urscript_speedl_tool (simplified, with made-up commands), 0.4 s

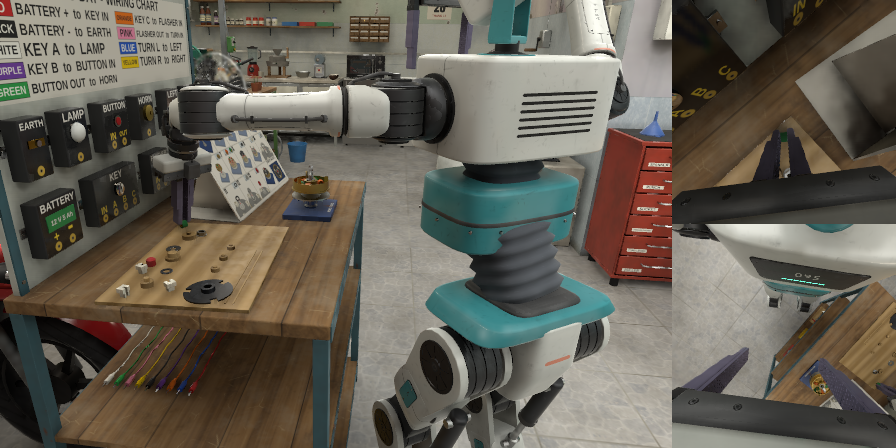R 230 42 1139, 0 100 0, -91 0 -42, 128. L -374 409 1102, -15 98 13, 63 0 77, 13. Base. Camera 1264, 0 36 93, 100 -1 0

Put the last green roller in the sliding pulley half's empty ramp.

right: speedl(in_tool([0.000, 0.000, 0.000, 0.00, 0.00, 0.00]), a=5)
right: rq_move(0)
left: speedl(in_tool([0.002, 0.000, -0.024, 0.00, 0.00, 0.00]), a=5)
left: rq_move(241)
set_base([0.000, 0.000, 0.000])
